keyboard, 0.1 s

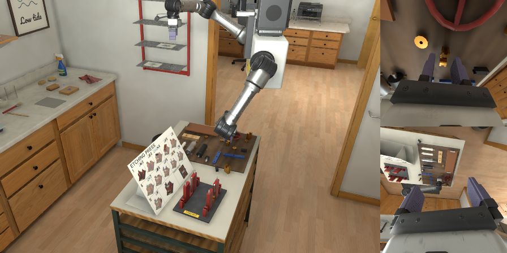R -95 496 1935, 0 100 0, 5 0 100, 94. L 264 1139 1792, 0 100 1, 93 0 -37, 36. Base. Camera 1195, 0 50 86, 100 -1 0

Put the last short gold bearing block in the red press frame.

L> f5
